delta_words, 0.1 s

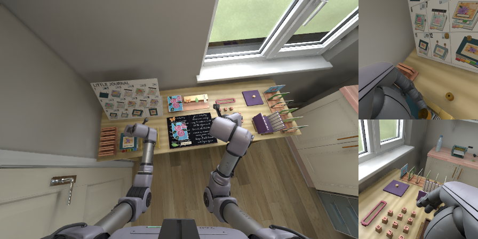R 234 571 237, -7 90 42, 98 0 17, 96, tips 15 -12 123, 26 105 124, 5 106 125, -16 106 122, -40 102 103. L -307 815 231, 0 100 1, 95 0 -32, 3, tips 14 -33 124, 21 -59 125, 5 -45 63, -12 -42 56, -28 -40 51. Base. Camera 1722, 0 93 37, 100 0 0

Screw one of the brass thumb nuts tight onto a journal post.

R right 0 L left 2 down 2 near 1 tipnear 1 ccw 22 close 3t503487496i499512495m500500500r500500500l500500500 B500500500
